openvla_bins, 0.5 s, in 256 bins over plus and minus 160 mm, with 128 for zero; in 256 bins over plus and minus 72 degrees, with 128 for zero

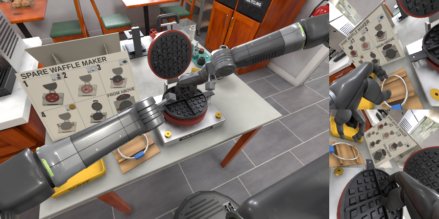R 88 -53 675, -3 63 77, -93 -30 21, 15, tips 15 33 124, 23 64 125, 7 62 125, -10 41 58, -22 41 52. L -105 71 566, -1 64 77, 68 56 -46, 32, tips 15 -24 124, 24 -70 125, 6 -70 125, -10 -40 66, -21 -39 60. Base. Camera 1394, 0 -64 -77

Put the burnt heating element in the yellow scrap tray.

129 118 117 128 128 128 1 128 128 128 128 128 128 128 128 128 128 128 128 128 128 128 128 128 128 128 128 128 85 128 128 128 128 128 128 128 128 128 128 128 128 128 128 128 128 128 128
